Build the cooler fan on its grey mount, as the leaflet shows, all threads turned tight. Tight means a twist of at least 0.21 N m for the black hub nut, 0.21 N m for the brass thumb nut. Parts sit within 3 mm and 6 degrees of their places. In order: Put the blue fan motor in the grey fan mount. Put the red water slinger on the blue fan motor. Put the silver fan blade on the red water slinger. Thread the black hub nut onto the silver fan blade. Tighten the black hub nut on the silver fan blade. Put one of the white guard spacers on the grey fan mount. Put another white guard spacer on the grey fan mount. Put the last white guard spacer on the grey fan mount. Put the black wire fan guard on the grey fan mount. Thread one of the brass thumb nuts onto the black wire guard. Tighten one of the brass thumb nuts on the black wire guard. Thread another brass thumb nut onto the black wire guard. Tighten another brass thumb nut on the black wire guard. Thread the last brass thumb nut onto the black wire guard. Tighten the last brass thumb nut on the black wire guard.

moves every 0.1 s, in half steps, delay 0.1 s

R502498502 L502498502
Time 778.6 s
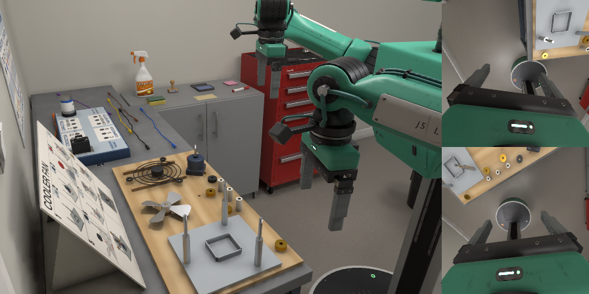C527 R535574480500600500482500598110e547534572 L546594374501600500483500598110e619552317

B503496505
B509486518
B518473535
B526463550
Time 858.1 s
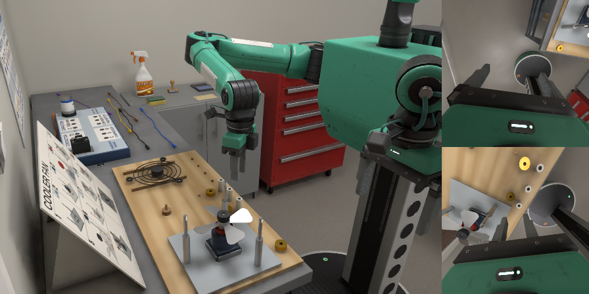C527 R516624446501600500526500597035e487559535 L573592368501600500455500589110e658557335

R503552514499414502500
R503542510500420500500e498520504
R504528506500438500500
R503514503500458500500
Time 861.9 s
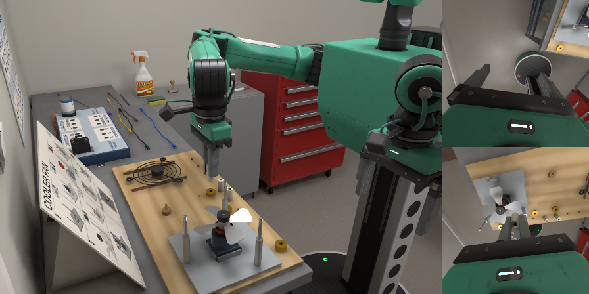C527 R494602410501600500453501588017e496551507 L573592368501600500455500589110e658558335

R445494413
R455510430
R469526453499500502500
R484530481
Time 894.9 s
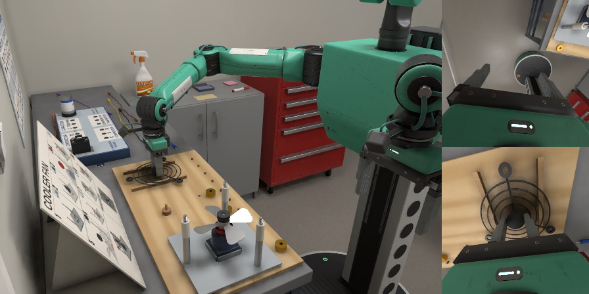C527 R452647493500600499454501589038e492573577 L573592368501600500455500589110e658559335

R507458494
R517438474
R532432453
R542432433
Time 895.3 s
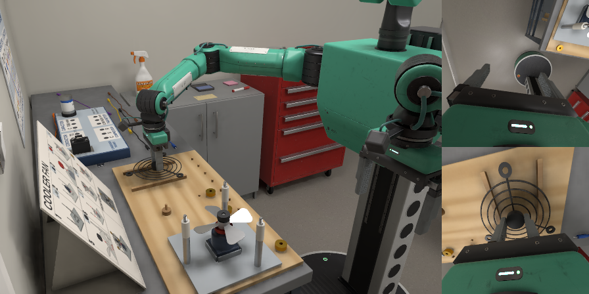C527 R454638490500600499454501589038e491569575 L573592368501600500455500589110e658559335

R550438421
R554442416
R554444416
R554444416e489470426
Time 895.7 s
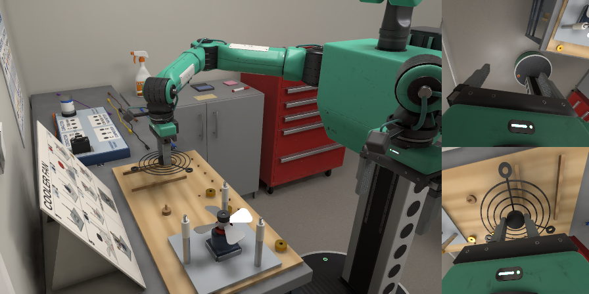C527 R466624471500600500454500589038e488565562 L573592368501600500455500589110e658559335

R553444418
R553444418
R556448417
R557456413
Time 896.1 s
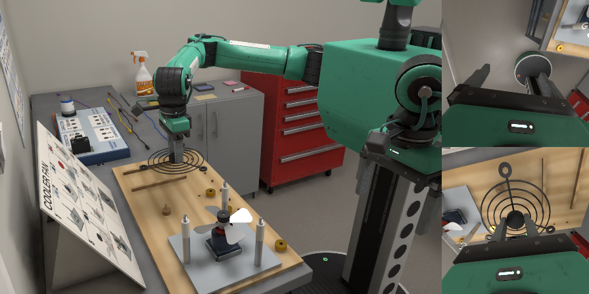C527 R476614455500600500454500589038e487558547 L573592368501600500455500589110e658558335

R556466410
R557478409e510482407
R559484408
R559486408
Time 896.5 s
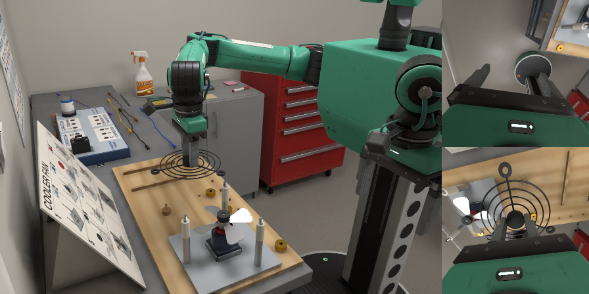C527 R489608433501600500454500589038e489554527 L573592368501600500455500589110e658558335

R559486408
R559488408
R558492411
R546508430
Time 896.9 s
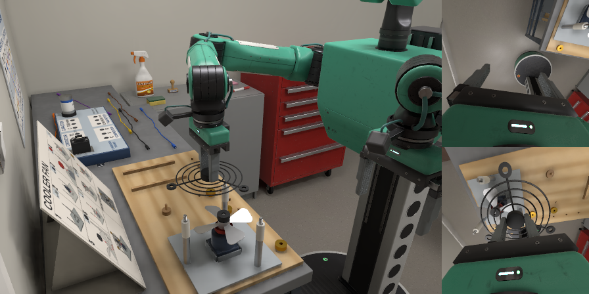C527 R500606416501600500454500589038e495553507 L573592368501600500455500589110e658558335

R532522453
R515526480
R503520497
R500516504
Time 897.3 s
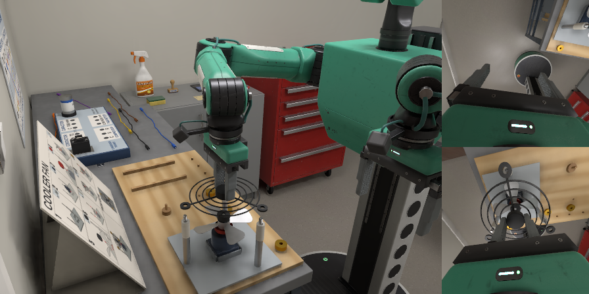C527 R506611407500600500454500589038e498556501 L573592368501600500455500589110e658558335

R500512504
hold
hold
hold
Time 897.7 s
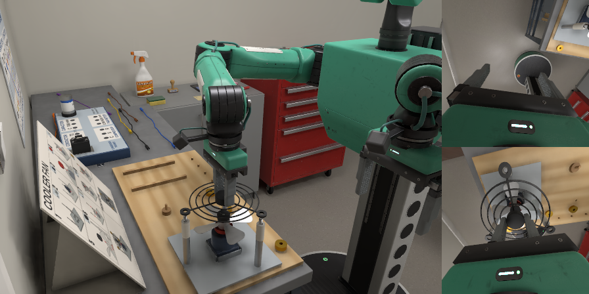C527 R506613407501600500454500589038e497557501 L573592368501600500455500589110e658558335

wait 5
R500498504
R500502504
R500504504
R501504503
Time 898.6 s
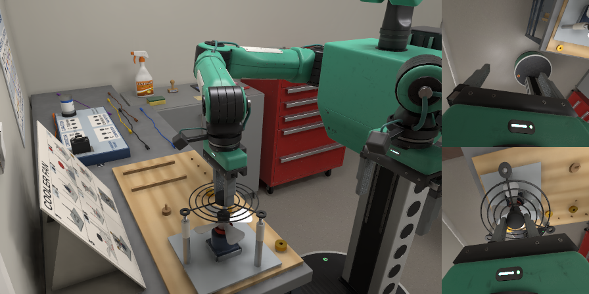C527 R506614407501600500454500589038e497558501 L573592368501600500455500589110e658558335

R501504503
R501506503
R501508503
R501508503
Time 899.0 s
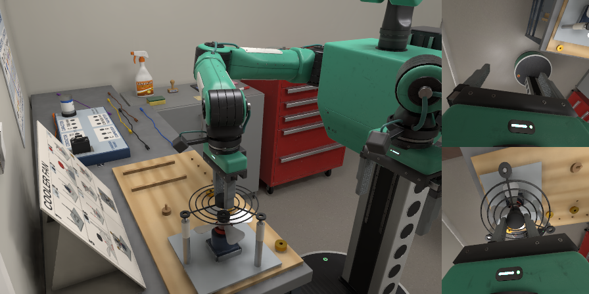C527 R506616407501600500454500589038e497559501 L573592368501600500455500589110e658558335

R501508503
R501506503
R502506505
R502506505
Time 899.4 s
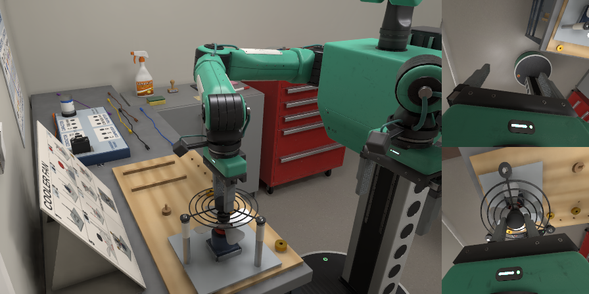C527 R506618407500600500454501589038e497560501 L573592368501600500455500589110e658558335

R501508503
R501508503
R501508503
hold
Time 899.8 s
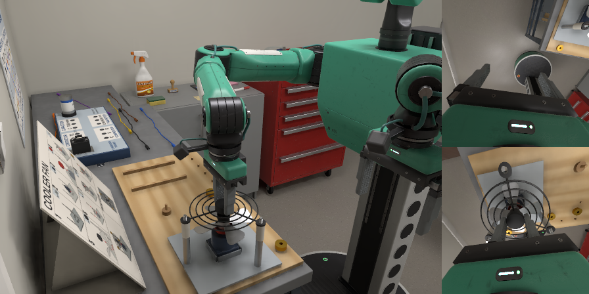C527 R506619407501600500454501589038e497560501 L573592368501600500455500589110e658558335

hold
R501498503
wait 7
R501498503500500500516
hold
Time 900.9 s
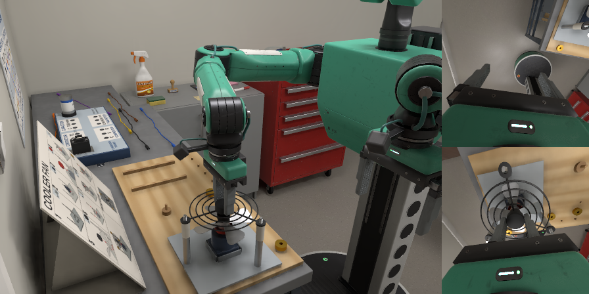C527 R506619407501600500454501589047e497560501 L573592368501600500455500589110e658558335

hold
hold
R501494503
R503480503
R509466506
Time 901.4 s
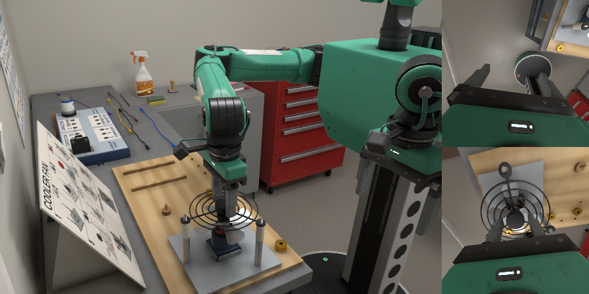C527 R506617407501600500454501589054e497560501 L573592368501600500455500589110e658558335

R532458507
R559462509499500502497
R582476510
R597490511
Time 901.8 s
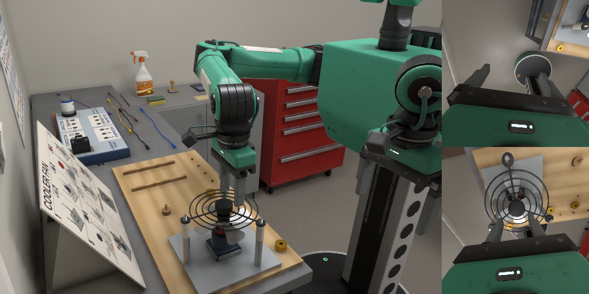C527 R514611408500600499454500589051e498555501 L573592368501600500455500589110e658558335

R603500512
R597508511
R576532509
R555562507501498498496
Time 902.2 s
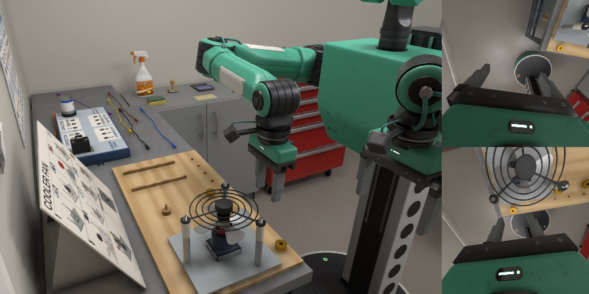C527 R535612410499600500454500589051e500555497 L573592368501600500455500589110e658558335

R528586505
R509594504
R500592504
R501582503
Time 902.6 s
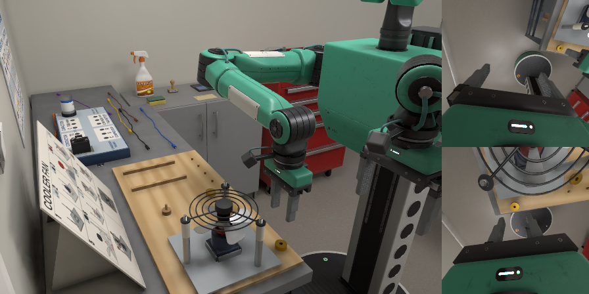C527 R540633411500600500453500588047e500566495 L573592368501600500455500589110e657558335

R501560503
R501538503
R501516503
hold
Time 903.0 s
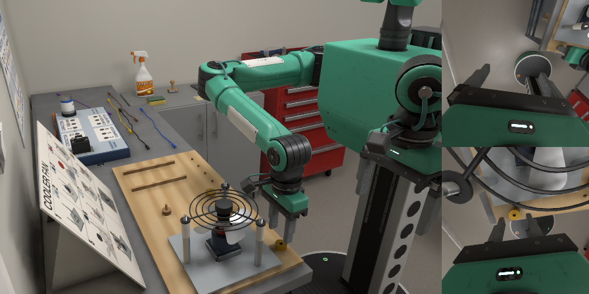C527 R540642411500600500453500588047e500571494 L573592368501600500455500589110e658558335

hold
R501500503
R504514502e502502494
R506530500497502501500
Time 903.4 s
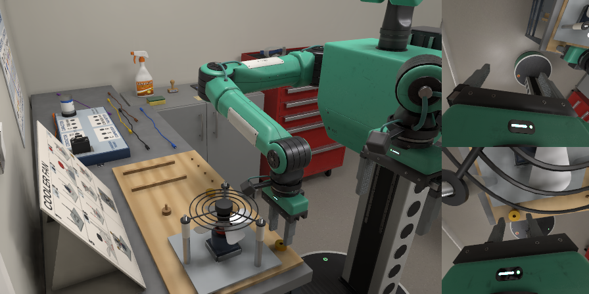C527 R540644411500600500453500588047e500571494 L573592368501600500455500589110e658558335

R506538500
R503534503
R499520502
R499506502
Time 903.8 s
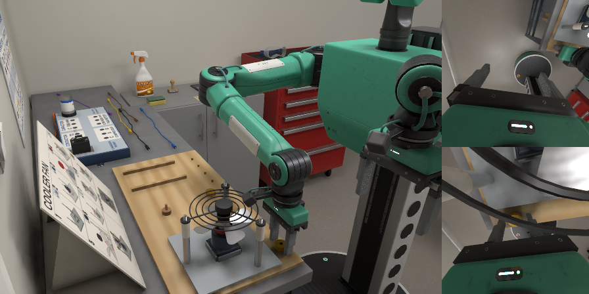C527 R541650411500600499454501589047e500574493 L573592368501600500455500589110e658558335

hold
R501498503500500500460
R501498503500500500460
R501498503500500500460
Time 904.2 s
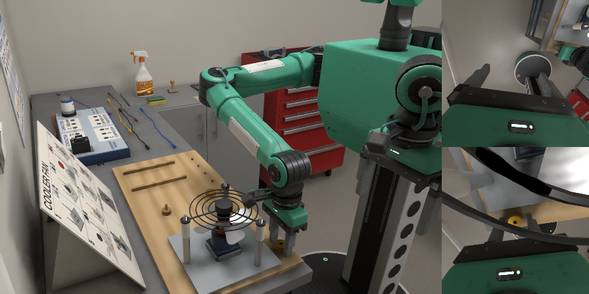C527 R540650410500600499454501589029e501575493 L573592368501600500455500589110e658558335

R501498503500500500470
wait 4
R501478503
R501456503
R501424503
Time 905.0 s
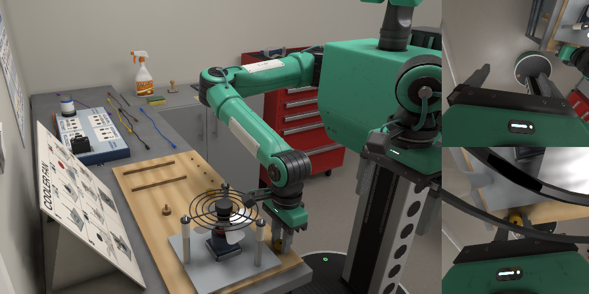C527 R541648410500600499454501589029e500572494 L573592368501600500455500589110e658558335

R501404503
R501388503
R501386503
R491386501
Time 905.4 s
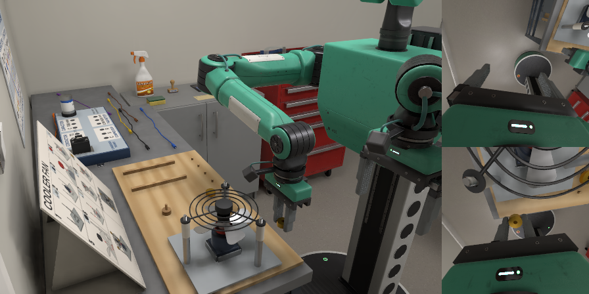C527 R540628411500600499454501589029e500561495 L573592368501600500455500589110e658558335

R474396496
R440428488
R409462480
R391482475
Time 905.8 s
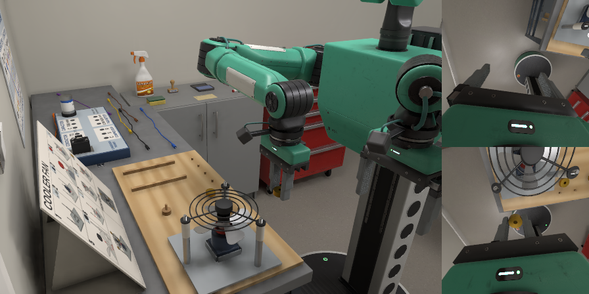C527 R529609407500600499454501589029e500554497 L573592368501600500455500589110e657558335

R387488475
R389488476499498502500
R391488475
R391490475
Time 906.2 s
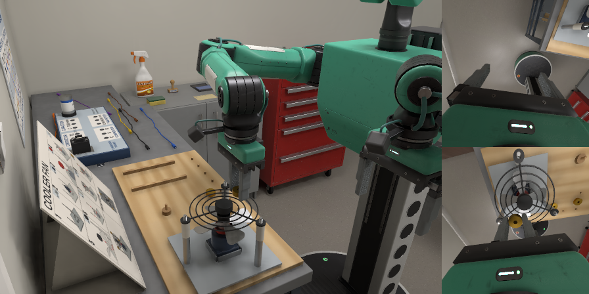C527 R508607402500600499453501588029e501555496 L573592368501600500455500589110e658558335

R393494476
R415508480
R441522487
R467528495499500502500
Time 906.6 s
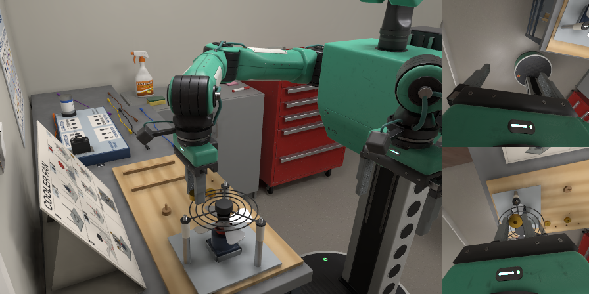C527 R487608396500600499453501588029e504558489 L573592368501600500455500589110e658558335

R489524500
R499518502
R501512503
R503506503
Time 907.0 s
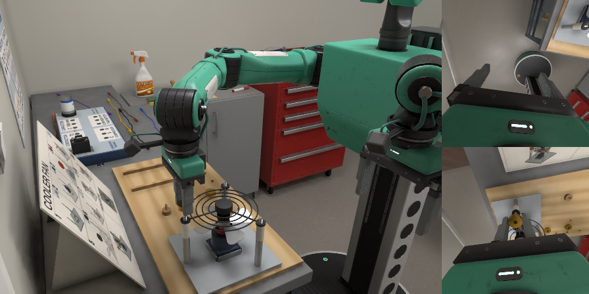C527 R485612396500600499453501588029e504560488 L573592368501600500455500589110e658558335

hold
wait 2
R500498504
R500502506
R500506506501502498500
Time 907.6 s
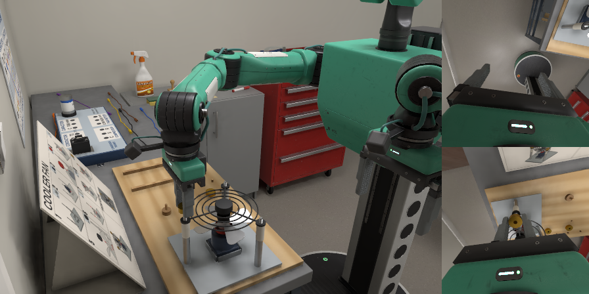C527 R485613396500600499453501588029e504560489 L573592368501600500455500589110e658558335

R500506504
R503506503500500500500
R503506503
R501506503
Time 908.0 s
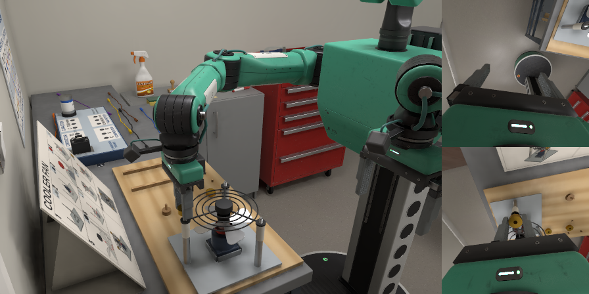C527 R485615396500600500454501589029e504561489 L573592368501600500455500589110e658558335

R501506503
R501508503
R500508504
R502506505
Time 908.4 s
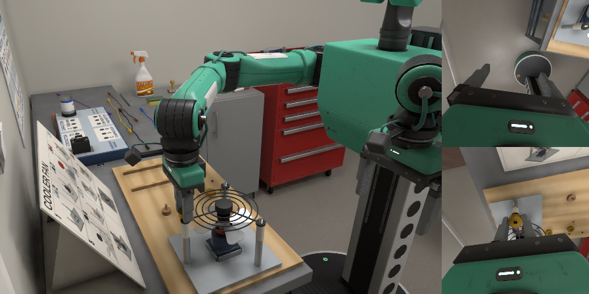C527 R485617396500600500454501589029e504562489 L573592368501600500455500589110e658558335

R502502505
hold
hold
R502502505500544500500
R502502505500586500500
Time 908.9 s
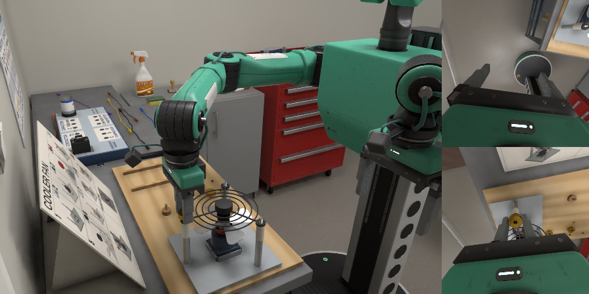C527 R485617396500600499456501590029e504562489 L573592368501600500455500589110e658558335

R502502505500606500500
R502502505500608500500
R502502505500608500500
R502502505500608500500e504494491
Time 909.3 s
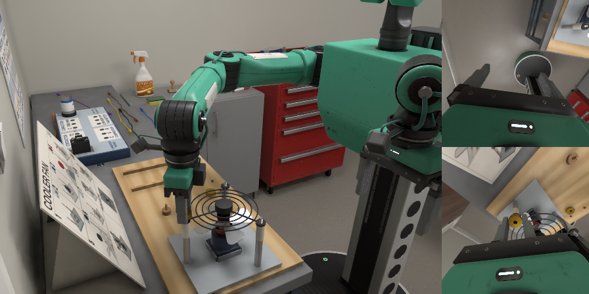C527 R485617396500600499539501592029e504562489 L573592368501600500455500589110e658558335

R502502505501608498500
R500502504500608500500
R500502504500608500500
R500502504500608500500
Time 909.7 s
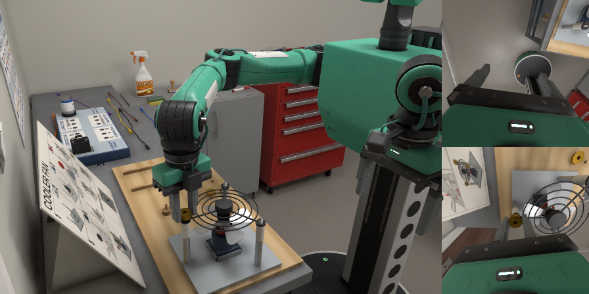C527 R485617396500600499588500547029e504560489 L573592368501600500455500589110e658558335

R500502504500608500500
R500502504501608498500
R500502504501608498500
R500502504500608500500
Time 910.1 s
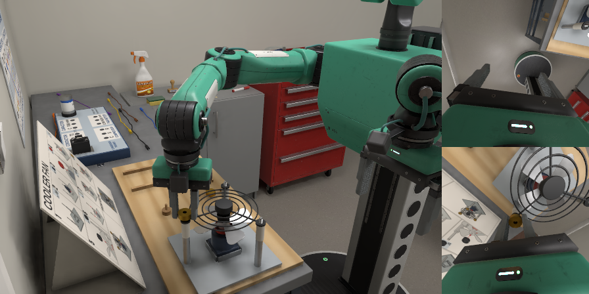C527 R485617396500600499592500462029e504559489 L573592368501600500455500589110e658558335

R500502504500608500500
R500502504500610500500
R500502504500610500500
R500502504501608498500
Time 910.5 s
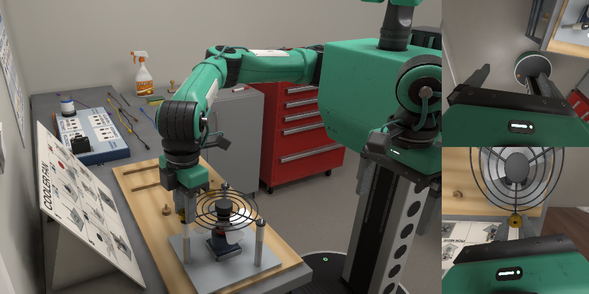C527 R485617396500600499547500412029e504558489 L573592368501600500455500589110e658558335

R500502504500608500500
R500502504500608500500e506494491
R500502504500608500500
R500502504500608500500
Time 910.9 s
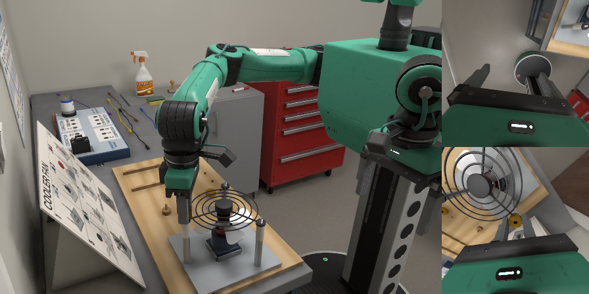C527 R485617396500600499462499407029e505556488 L573592368501600500455500589110e658558335

R500502504500608500500
R500502504500608500500
R500502504501608498500
R502502505501602498500
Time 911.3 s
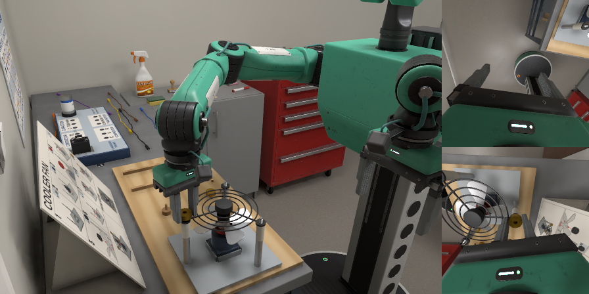C527 R485617396500600499413500451029e505555488 L573592368501600500455500589110e658558335

R502502505500566500500
hold
R502502505501504498500
hold
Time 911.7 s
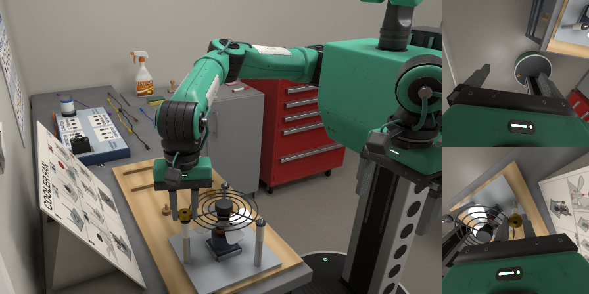C527 R485617396500600499401500488029e506554488 L573592368501600500455500589110e658558335

hold
R501498503500500500500
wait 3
R500498504500500500510
R500498504500500500508
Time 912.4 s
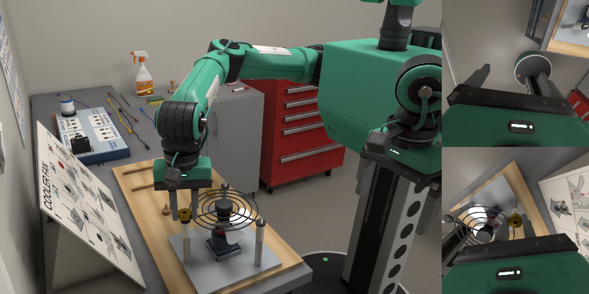C527 R485617396500600499401500488039e506554488 L573592368501600500455500589110e658558335

hold
hold
R503498503500498500500
R503498503500464500500
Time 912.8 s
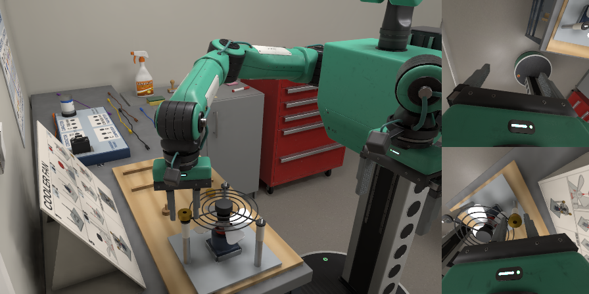C527 R485617396500600500401500485037e506554488 L573592368501600500455500589110e658558335

R502500505500420500500
R502500505500396500500
R500498504500388500500
R501498503498388499500
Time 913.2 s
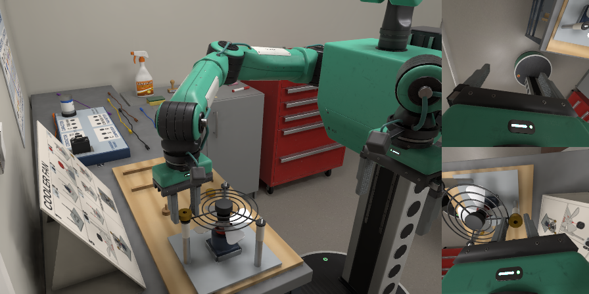C527 R485617396500600500430500428037e505556488 L573592368501600500455500589110e658558335

R500498504498388499500
R500498504500388500500
R500496504499388502500
R503498503499388502500
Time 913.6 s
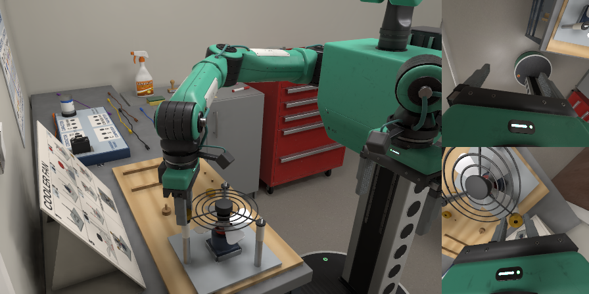C527 R485617396500600500515500401037e505558489 L573592368501600500455500589110e658558335

R501498503500388500500
R501498503500388500500
R501498503498388499500
R500498504498388499500
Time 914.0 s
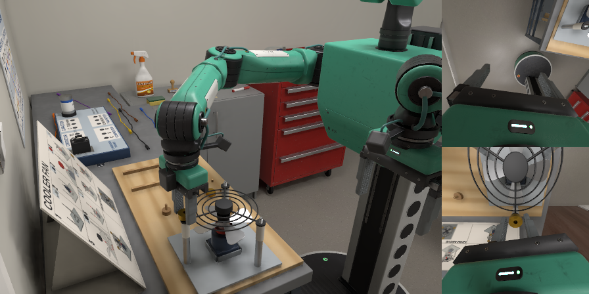C527 R485617396500600500576500435037e504559489 L573592368501600500455500589110e658558335

R502498505500388500500
R503498503500388500500
R502498501500388500500
R501498503498386499500
